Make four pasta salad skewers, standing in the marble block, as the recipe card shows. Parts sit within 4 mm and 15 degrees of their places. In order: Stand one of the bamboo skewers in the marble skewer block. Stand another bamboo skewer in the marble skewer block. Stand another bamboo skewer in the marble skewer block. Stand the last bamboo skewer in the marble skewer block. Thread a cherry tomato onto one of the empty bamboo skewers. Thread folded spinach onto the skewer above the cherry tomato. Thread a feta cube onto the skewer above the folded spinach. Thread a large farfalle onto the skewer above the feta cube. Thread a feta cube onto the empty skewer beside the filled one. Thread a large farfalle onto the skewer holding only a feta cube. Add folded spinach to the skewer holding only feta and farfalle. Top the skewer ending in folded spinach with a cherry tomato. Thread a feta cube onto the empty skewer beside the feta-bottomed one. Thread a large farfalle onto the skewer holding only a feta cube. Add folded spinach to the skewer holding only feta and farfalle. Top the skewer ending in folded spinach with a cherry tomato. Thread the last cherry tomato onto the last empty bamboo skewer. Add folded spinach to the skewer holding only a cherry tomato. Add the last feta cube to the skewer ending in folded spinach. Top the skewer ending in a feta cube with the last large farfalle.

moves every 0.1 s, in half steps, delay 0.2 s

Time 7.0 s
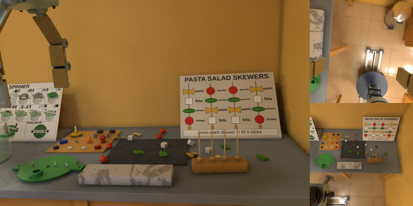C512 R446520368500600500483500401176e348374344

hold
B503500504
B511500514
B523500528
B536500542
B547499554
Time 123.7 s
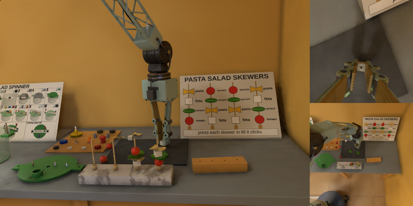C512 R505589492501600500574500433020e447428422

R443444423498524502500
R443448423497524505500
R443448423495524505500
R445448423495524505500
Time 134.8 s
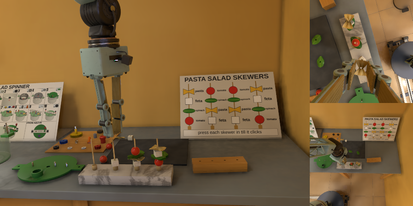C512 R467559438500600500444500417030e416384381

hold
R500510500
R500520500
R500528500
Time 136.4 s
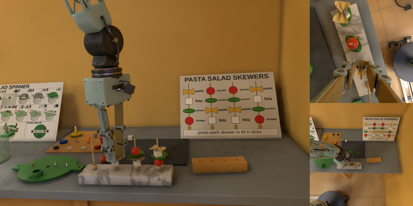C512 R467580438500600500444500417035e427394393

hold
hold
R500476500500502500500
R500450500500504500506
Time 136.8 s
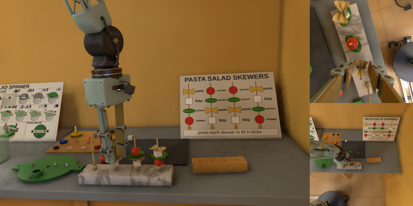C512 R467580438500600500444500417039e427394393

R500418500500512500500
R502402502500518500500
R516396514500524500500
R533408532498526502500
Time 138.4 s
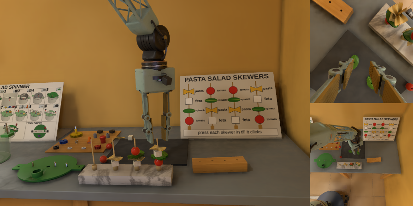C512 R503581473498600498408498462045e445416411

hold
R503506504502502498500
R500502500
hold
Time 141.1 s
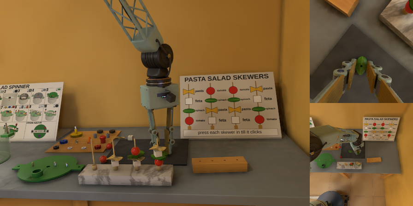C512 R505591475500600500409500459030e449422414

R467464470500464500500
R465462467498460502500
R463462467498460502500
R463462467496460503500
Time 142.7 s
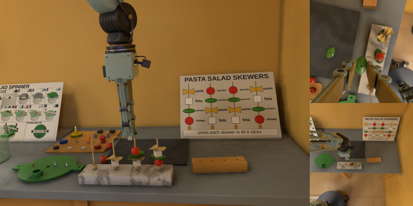C512 R476562449501600501497501400030e423390389

R465488467498468502500
R472492474498474500500
R477496477498480500500
R479498483498488502500
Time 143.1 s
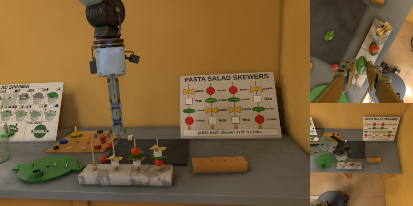C512 R469559442501600501521501402030e417385383

R486500488498494502500
R493500493498496502500
hold
hold
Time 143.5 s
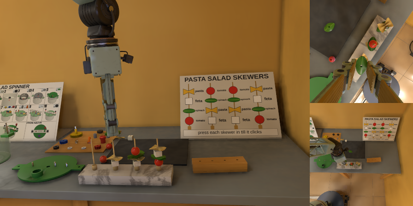C512 R466559439500600500527500404030e416384382

hold
R500510500
R500518500
R500526500
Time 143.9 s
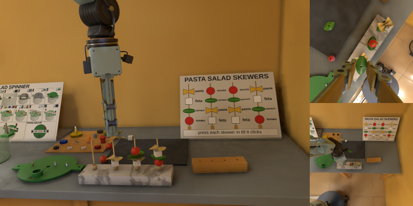C512 R466559439500600500527500404030e416384382

R500528500
R500542500
R500554500
R500556500
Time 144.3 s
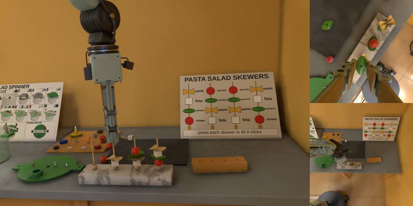C512 R466566439500600500527500404030e419387386

R500546500
R500532500
R500520500
R500510500
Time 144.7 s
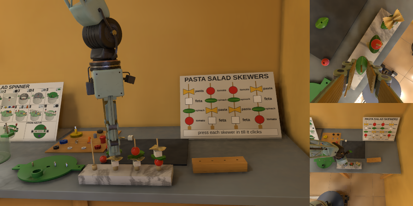C512 R466576439500600500527500404030e424392391

R500506500500500500514
R500502500500500500509
R500500500
hold
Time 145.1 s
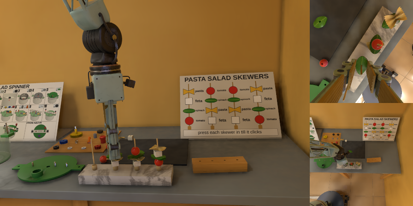C512 R466578439500600500527500404031e425393392

hold
hold
R500478500
R500452500500502500500
R498422500500504500500
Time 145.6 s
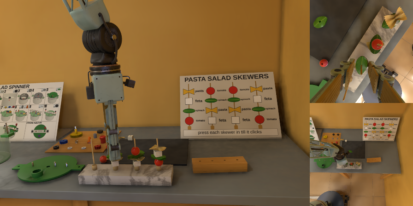C512 R466578439500600500527500404039e424392391

R499410506500506500500
R492410531500508500500
R486428559498510500500
R478472586498510502500
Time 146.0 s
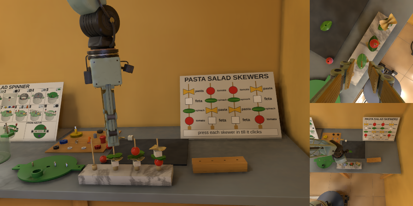C512 R466561440501600501524501403039e415384383

R476514600498510502500
R475544605500510502500
R475554605500510500500
R476556598502510500500
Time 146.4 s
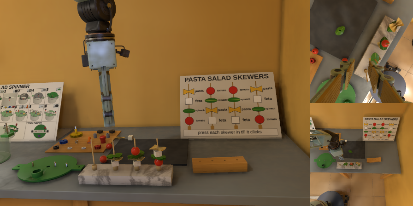C512 R461557458500600499517499401039e414389394

R476558600504510499500
R476560598506510501500
R475558596506508501500
R477556594504508499500
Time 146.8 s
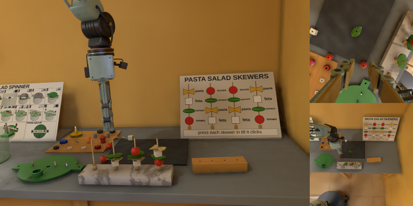C512 R457567476500600498511497401039e415397407

R478552588504508499500
R480544574506506499500
R486536559506504499500
R490524540506504499500
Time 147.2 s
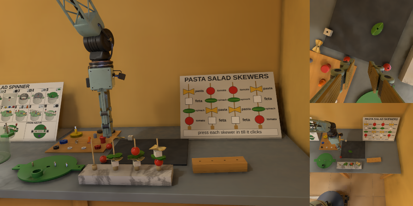C512 R452578495500600497504497400039e415409423

R494518527
R497508510
R499502504
hold
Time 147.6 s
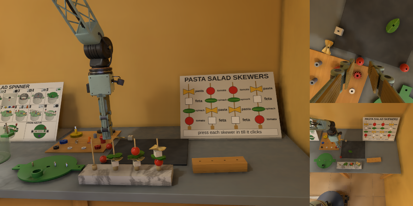C512 R450584504500600499502499400039e414415430

R500500500
hold
hold
R502522500
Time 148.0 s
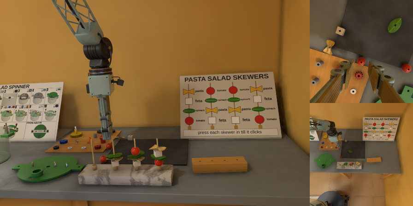C512 R450584504500600500502500400039e414415430

R502542500
R502550500
R500540500
R500526500
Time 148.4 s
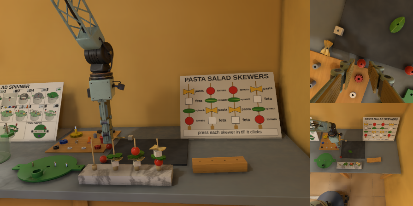C512 R450591504500600500502500400039e416419433

R500518500
R500506498
hold
hold
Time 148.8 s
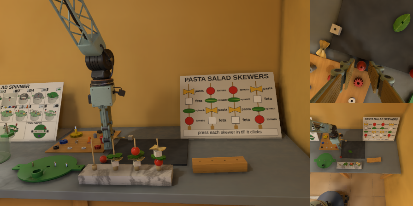C512 R450595504500600500502500400039e417421435

R500498500500500500461
hold
hold
hold
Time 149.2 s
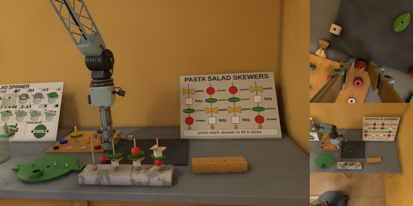C512 R450595504500600500502500400030e417421435

hold
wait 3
R501484496
R504464487
R508448460
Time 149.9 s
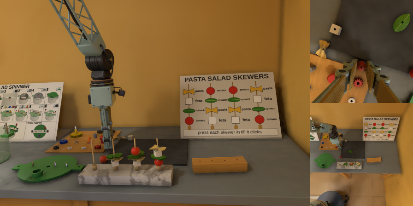C512 R450595504500600500502500400025e417421435

R515446435
R520446416
R522444412
R521446410
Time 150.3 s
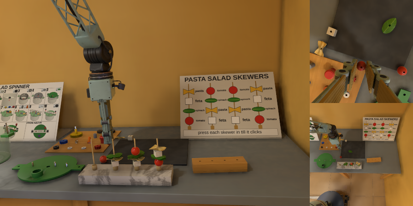C512 R452585495501600501502501400025e416409423

R521444408
R523444408
R523444408
R523446410
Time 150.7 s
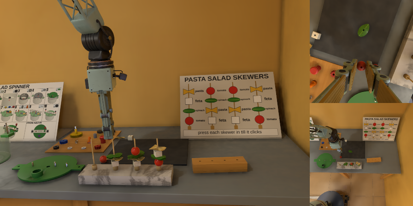C512 R457573476500600502502502400025e416397407

R523448408
R523456410
R522466414
R519478424
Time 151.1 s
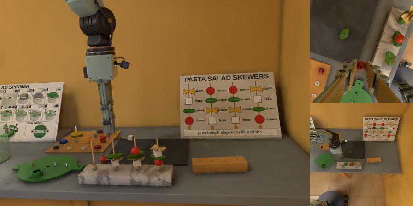C512 R462562457500600502502502400025e415388391

R515486437
R512494456
R508498471
R506500483
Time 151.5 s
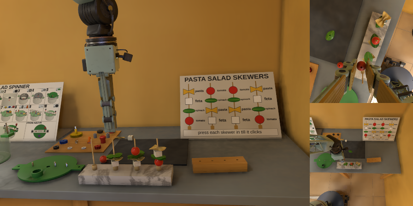C512 R465557442500600502502502400025e415384381

R503500490
hold
hold
hold
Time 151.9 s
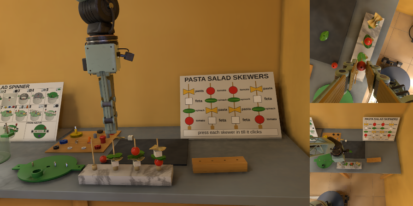C512 R466557439500600500502500400025e415383381

R500510500
R500518500
R500524500
R500526500
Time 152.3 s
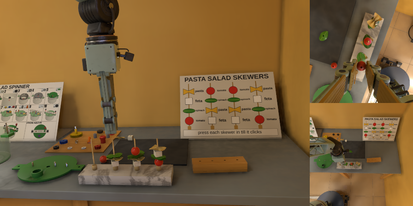C512 R466558439500600500502500400025e416384382

R500536500
R500546500
R500548500
R500540500
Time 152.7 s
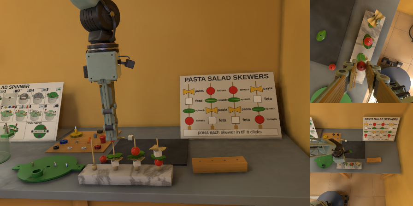C512 R466565439500600500502500400025e419387386

R500526500
R500516500
R500508500
R500506500500500500515
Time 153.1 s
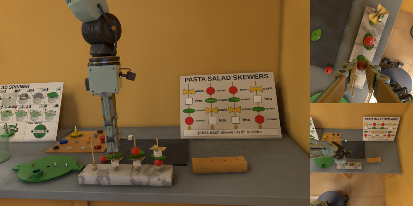C512 R466573439500600500502500400025e423390389

R500502500500500500509
hold
hold
hold
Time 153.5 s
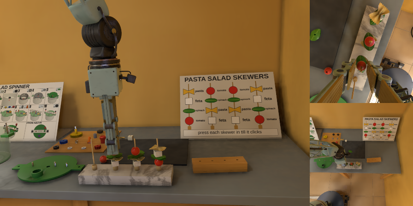C512 R466574439500600500502500400034e423391390

hold
R500482500
R500460500
R498430500
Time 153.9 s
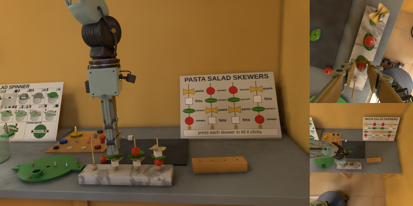C512 R466573439500600500502500400034e422390389

R495418509500500500506
R483424535
R468448559
R460500574
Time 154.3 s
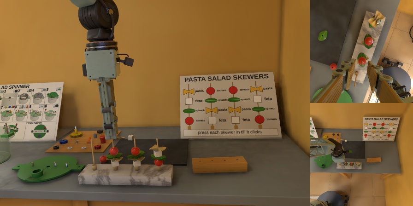C512 R465557441501600501502501400035e414384382

R462546572
R467578567
R470586559
R471582551
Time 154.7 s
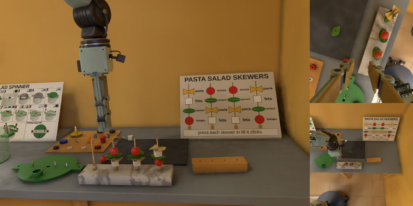C512 R458561454501600499501499400040e412386389

R476578546
R481564535
R484552527
R489536520
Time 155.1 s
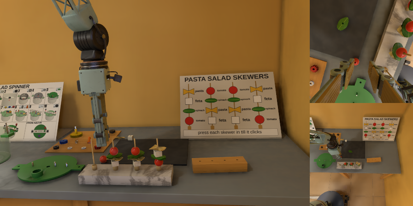C512 R452579465500600498502498400040e416398408

R494522513
R497510507
R498504502
hold
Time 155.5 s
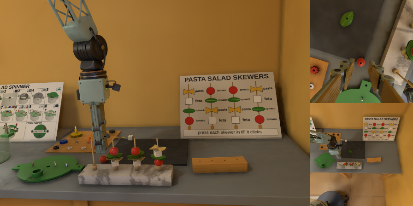C512 R450584468500600499502499400040e417401412

hold
R502520500
R502538500
R502546500
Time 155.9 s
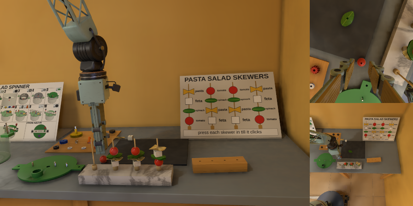C512 R450585468500600500502500400040e417402413

R500536500
R500526500
R500516500
R500506498
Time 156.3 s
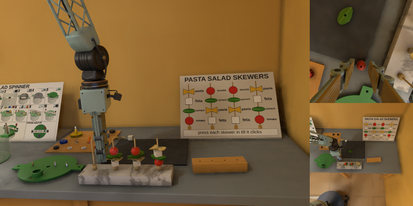C512 R451593468500600500502500400040e420407417

hold
hold
R500498500500500500460
hold
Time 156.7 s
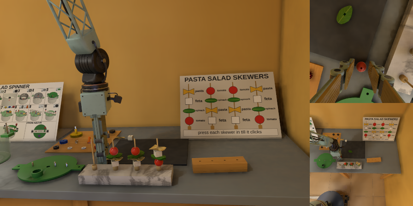C512 R451594468500600500502500400040e421407418

R500500500
hold
hold
hold
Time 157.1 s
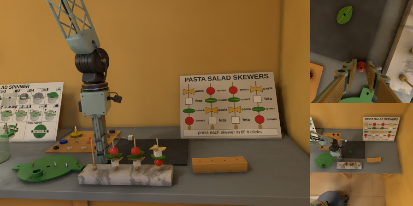C512 R451594468500600500502500400024e420407418

hold
hold
R500480498
R499458492
R497430478
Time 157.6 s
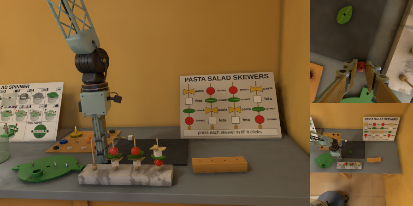C512 R451594468500600500502500400023e420407418

R497418466
R498406456
R497404452
R496410444
